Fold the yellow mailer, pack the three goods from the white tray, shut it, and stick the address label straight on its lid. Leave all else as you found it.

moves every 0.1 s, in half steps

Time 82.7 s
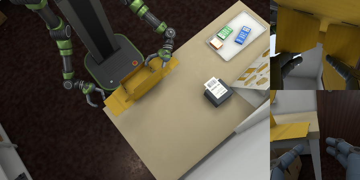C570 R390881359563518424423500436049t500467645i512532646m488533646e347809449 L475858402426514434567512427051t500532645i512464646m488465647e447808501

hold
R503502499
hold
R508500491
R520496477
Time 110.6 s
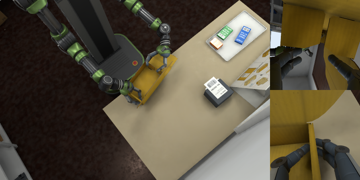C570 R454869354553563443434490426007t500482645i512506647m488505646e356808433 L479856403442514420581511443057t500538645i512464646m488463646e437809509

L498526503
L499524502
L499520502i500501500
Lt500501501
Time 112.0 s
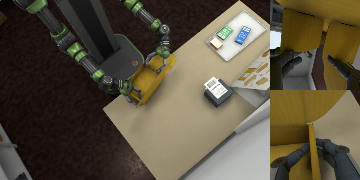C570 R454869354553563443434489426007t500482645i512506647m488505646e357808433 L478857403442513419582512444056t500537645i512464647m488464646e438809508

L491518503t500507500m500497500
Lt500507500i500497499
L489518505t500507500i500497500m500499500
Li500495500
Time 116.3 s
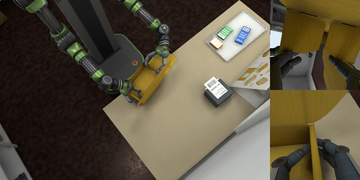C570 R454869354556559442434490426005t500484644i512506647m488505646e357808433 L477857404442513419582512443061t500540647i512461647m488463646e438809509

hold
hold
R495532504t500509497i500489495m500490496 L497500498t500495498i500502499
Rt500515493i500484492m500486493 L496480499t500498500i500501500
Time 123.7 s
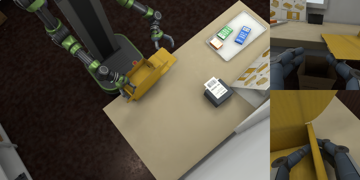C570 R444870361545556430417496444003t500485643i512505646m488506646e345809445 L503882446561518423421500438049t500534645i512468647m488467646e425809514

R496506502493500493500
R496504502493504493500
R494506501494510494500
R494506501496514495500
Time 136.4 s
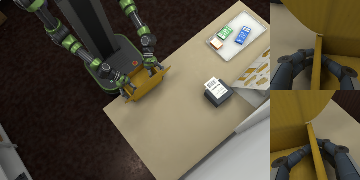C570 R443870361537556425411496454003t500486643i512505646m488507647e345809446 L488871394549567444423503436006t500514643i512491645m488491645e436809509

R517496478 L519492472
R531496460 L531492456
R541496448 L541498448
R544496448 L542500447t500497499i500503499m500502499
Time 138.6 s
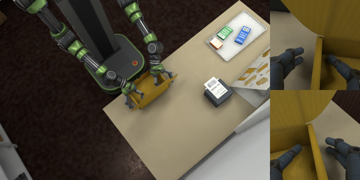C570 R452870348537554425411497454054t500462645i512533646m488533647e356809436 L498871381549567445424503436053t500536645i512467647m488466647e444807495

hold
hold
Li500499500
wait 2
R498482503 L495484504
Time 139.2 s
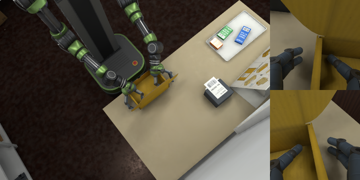C570 R452870348537555425411497454055t500463645i512535646m488535646e356809436 L498871381549567445424503436054t500536645i512465647m488465647e444807495

R493460510 L493460507
R485432519 L483432518
R476418532 L478418529
R472420535 L480422537500498500500
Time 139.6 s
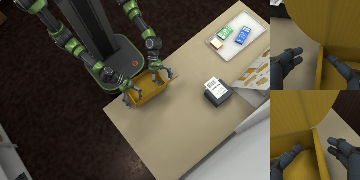C570 R449859352539553424412497453055t500463645i512535646m488535646e350809441 L496859384549567444423503436054t500536645i512465647m488465647e440809500

R475434534 L489436538501498503500
R469460540501498498500 L510462543504494505500
R460484553506496499500 L529486550507490507500
R442502574510494499500 L542512559511488509500
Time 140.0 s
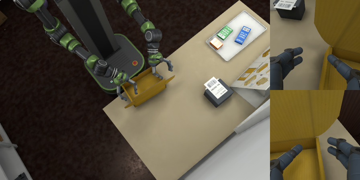C570 R443852360540554426413499452055t500463645i512535646m488535646e342809448 L498853392549570448426502433054t500536645i512465647m488465647e438809506

R429510590512492503500 L544530565515488510500
R423528595513492506500 L535540559516490508500
R427546589512492510500 L524540547516492505500
R433574576511492517500 L513528528
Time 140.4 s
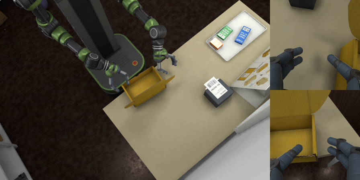C570 R430858377541561433415499447055t500463645i512535646m488535646e329807459 L504860402548577458430505429054t500536645i512465647m488465647e438809507

R439594567510492521500 L507514512
R442610562510492525500
R445614557508492527500
R444616556510492528500
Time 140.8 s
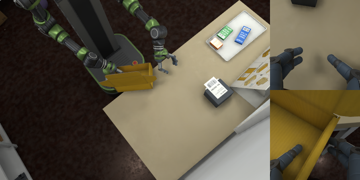C570 R420878388534571438419489443055t500463645i512536646m488535646e324805463 L505861403548578459430505429054t500536645i512465647m488465647e438809507

R444614556511492527500
R442614555511490527500
R445614555511490524500
R445614555512490525500
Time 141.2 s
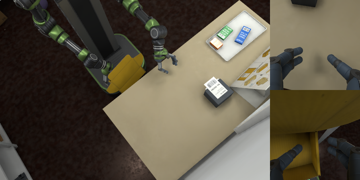C570 R409899398525580445425480437055t500463645i512536646m488535646e324805462 L505861403548578459430505429054t500536645i512465647m488465647e438809507

R444612556512490525500
R442608555512488525500
R444602552511488524500
R453588546510490521500
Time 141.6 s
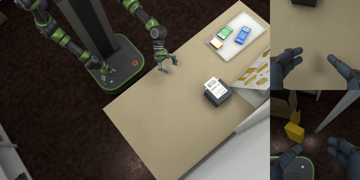C570 R399919408516586452433474430055t500463645i512536646m488535646e327806458 L505861403548578459430505429054t500536645i512465647m488465647e438809507

R462568535508494517500
R478540522
R489516509502498504500
R498502503
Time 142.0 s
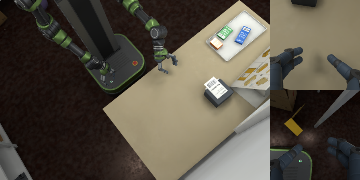C570 R395926411512588455436472428055t500463645i512536646m488535646e330807456 L505861403548578459430505429054t500536645i512465647m488465647e438809507

hold
hold
R499500502
hold
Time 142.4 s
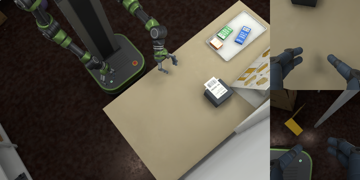C570 R395926411512589455436472428055t500463645i512536646m488535646e330807456 L505861403548578459430505429054t500536645i512465647m488465647e438809507

L498498503
hold
hold
hold
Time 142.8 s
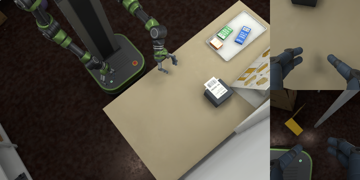C570 R395926411512589455436472428055t500463645i512536646m488535646e330807456 L505861403548578459430505429054t500536645i512465647m488465647e438809507

hold
L499498502
B504504500
B513511500
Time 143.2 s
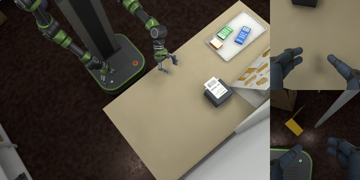C570 R396926411513588455436472428055t500463645i512536646m488535646e331807455 L505861403548577459430506429054t500536645i512465647m488465647e438809507

B520516500
B519514500
B510507500
hold
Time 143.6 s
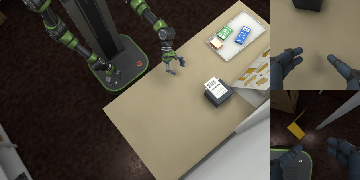C570 R406927409512589455437472428055t500463645i512536646m488535646e339807453 L516862401547578459430505429054t500536645i512465647m488465647e447809505

B499500500
L484488506 B500501500
B502502500
B504503500
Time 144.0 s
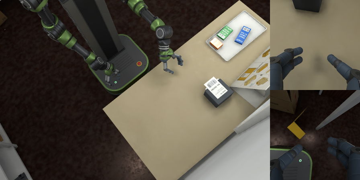C570 R404926409513588455436472428055t500463645i512536646m488535646e339807453 L513860402548577459430506429054t500536645i512465647m488465647e447809505

B505504500
B506505500
B506505500
B506505500
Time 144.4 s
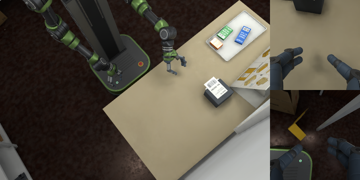C570 R408926408512589455436472428055t500463645i512536646m488535646e343807453 L518861400548578459430505429054t500536645i512465647m488465647e450809504

B506505500
B507505500
B508506500
B508506500
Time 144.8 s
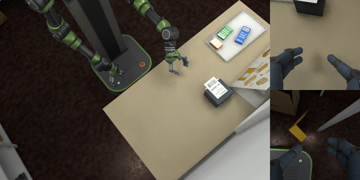C570 R412926407512589455436472428055t500463645i512536646m488535646e346807452 L521861399548577459430505429054t500536645i512465647m488465647e454809503

B508507500
B508507500
B508507500
B508506500
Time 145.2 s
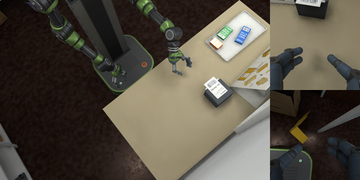C570 R416926406512589455436472428055t500463645i512536646m488535646e351807451 L526861399548578459430505429054t500536645i512465647m488465647e459809502

B508506500
B508506500
B508506500
B508506500
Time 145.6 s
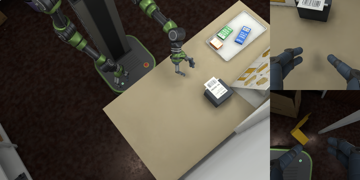C570 R420926405512589455436472428055t500463645i512536646m488535646e355807450 L530861397548578459430505429054t500536645i512465647m488465647e463809501

B507506500
B506506500
B506505500
B506504500
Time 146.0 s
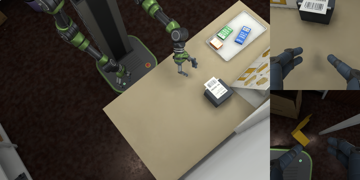C570 R424926404512589455436472428055t500463645i512536646m488535646e359807449 L534861397548578459430505429054t500536645i512465647m488465647e467809500

B505504500
B504503500
B503503500
B502502500
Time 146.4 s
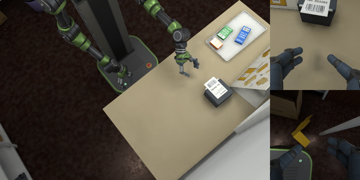C570 R427926404512589455436472428055t500463645i512536646m488535646e361807448 L536861396548578459430505429054t500536645i512465647m488465647e469809500

B502502500
hold
hold
hold
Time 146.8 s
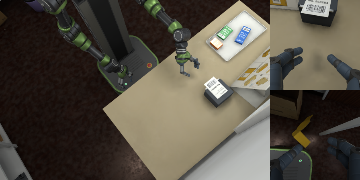C570 R427926404512589455436472428055t500463645i512536646m488535646e362807448 L537861396548578459430505429054t500536645i512465647m488465647e470809500

B501501500
hold
B502502500
B503502500
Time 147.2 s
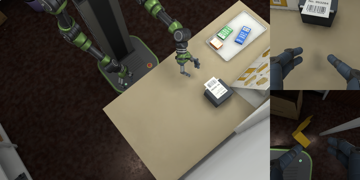C570 R428926404512589455436472428055t500463645i512536646m488535646e363807448 L537861396548577459430505429054t500536645i512465647m488465647e470809500

B504502500
B503502500
B503503500
B504503500
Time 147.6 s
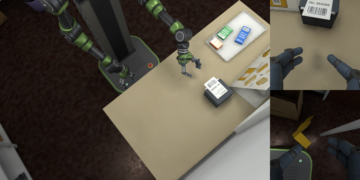C570 R430926403512589455436472428055t500463645i512536646m488535646e364807448 L539861395548578459430505429054t500536645i512465647m488465647e472809499

B504503500
B504504500
B504504500
B504503500
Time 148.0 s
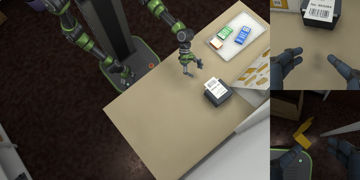C570 R432926403512589455436472428055t500463645i512536646m488535646e367807447 L542861395548578459430505429054t500536645i512465647m488465647e474809499

B504503500
B503503500
B503502500
B503502500
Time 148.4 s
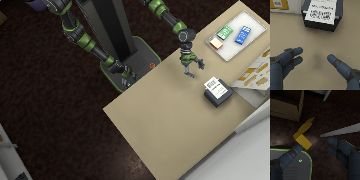C570 R434926402512589455436472428055t500463645i512536646m488535646e368807447 L543861394548578459430505429054t500536645i512465647m488465647e476809498

hold
B501501500
B501501500
hold
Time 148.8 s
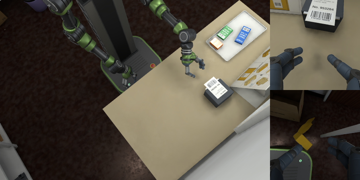C570 R435926402512589455436472428055t500463645i512536646m488535646e369807446 L544861394548578459430505429054t500536645i512465647m488465647e477809498

hold
hold
B496500500
B484500500
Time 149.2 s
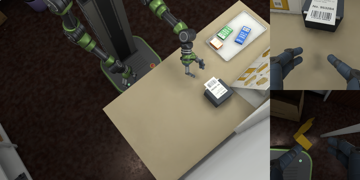C570 R434927403512589455436472428055t500463645i512536646m488535646e369807447 L544861395548578459430505429054t500536645i512465647m488465647e477809498

B469500500
B456500500
B448500501
B446500501
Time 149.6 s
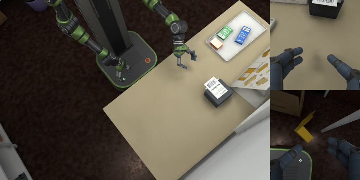C570 R423926416512589455436472428055t500463645i512536646m488535646e358807461 L533861409548578459430505429054t500536645i512465647m488465647e466809513

B451500500
B463500500
B479500500
hold
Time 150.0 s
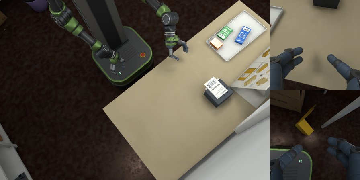C570 R413926430513588455436472428055t500463645i512536646m488535646e348807474 L522860423548577459430505429054t500536645i512465647m488465647e456809526

hold
hold
hold
hold
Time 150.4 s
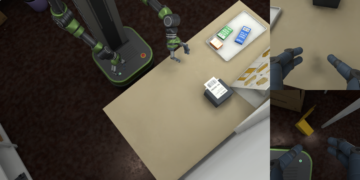C570 R414927429512589455437472428055t500463645i512536646m488535646e349807473 L524861421548578459430505429054t500536645i512465647m488465647e456809525

hold
hold
hold
hold
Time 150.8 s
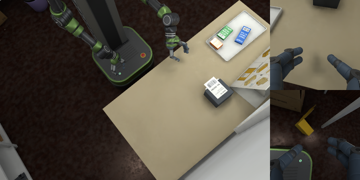C570 R413926429512588455436472428055t500463645i512536646m488535646e348807474 L523861422548577459430505429054t500536645i512465647m488465647e456809525

hold
hold
hold
R505484489489480495500t500498500i500501500m500502500 L492500509
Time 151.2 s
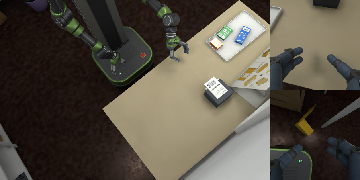C570 R414926429513588455437472428055t500463645i512536646m488535646e348807474 L523861422548578459430505429054t500536645i512465647m488465647e456809525

R512468472479460491500 L487504516
R518456459472444488500 L483506518
R522452452468440486500 L482508519502502501500
R523452451464438486500 L481508521
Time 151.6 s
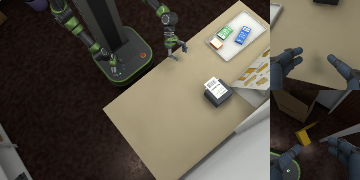C570 R417918421536578449461462416058t500462645i512537646m488537646e349807478 L520862425547578459430505429054t500536645i512465647m488465647e454809528

R524450449464436486500 L483508522
R521448449463436483500 L479510524
R520446448464436481500 L477512528501502503500
R513444451463438480500 L473514530
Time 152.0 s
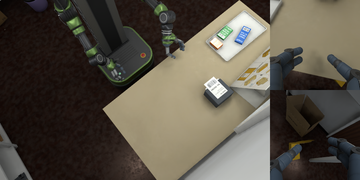C570 R422909412563561453490446417058t500462645i512537646m488537646e355807481 L517864429546579459429505430054t500536645i512465647m488465647e451809532

R508440452459438478500 L472514532502502501500
R501436455457440474500 L472514532502502501500
R494430458456440473500 L472514532
R489424459452440471500 L472514532503502502500
